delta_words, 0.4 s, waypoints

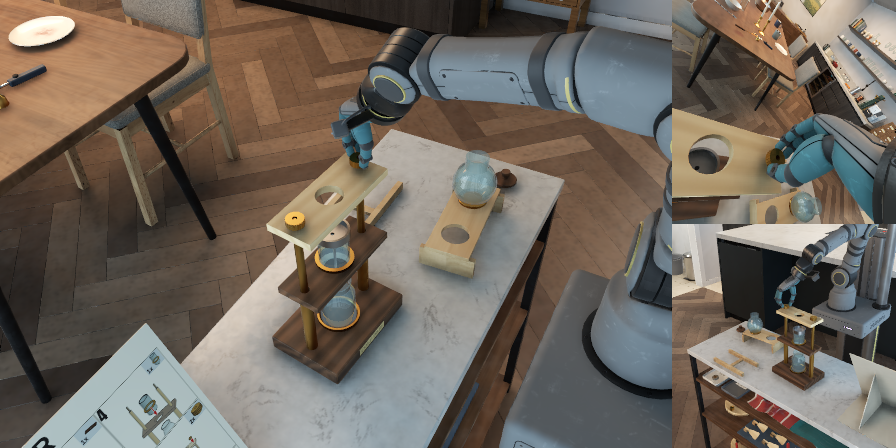R 2 535 701, -1 100 0, -38 0 92, 18, tips 12 25 104, 18 56 105, 3 55 105. Base. Camera 843, -4 69 73, 100 5 0

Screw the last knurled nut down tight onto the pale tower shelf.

R left 1 down 3 away 1 cw 60 close 15t502510497i499495498m500497499 B500500500
